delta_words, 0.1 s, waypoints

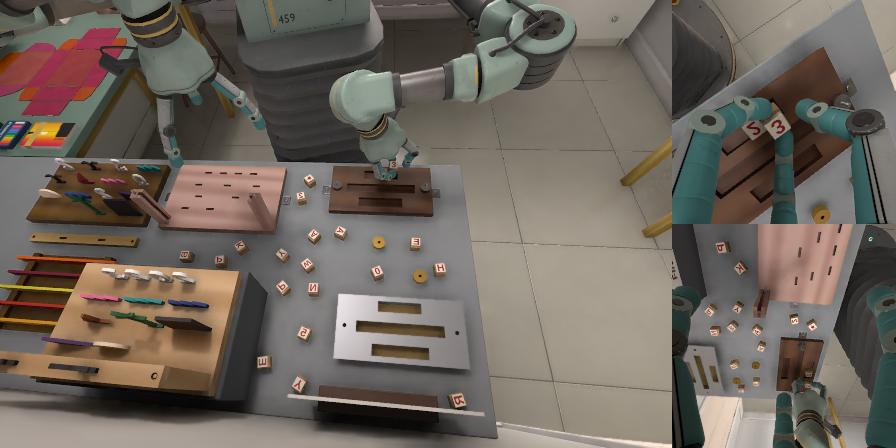R -233 360 397, 0 100 0, 50 0 87, 142, tips 0 -82 147, 71 41 147, -71 41 147. L 100 579 478, 38 92 13, 92 -36 -13, 26, tips 0 21 146, 18 -10 147, -18 -10 147. Base. Camera 640, -6 87 49, 100 7 0

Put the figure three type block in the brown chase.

R right 0 tipaway 0 L down 13 tipnear 1 close 15t500500501i495501499m504500499 B500500500
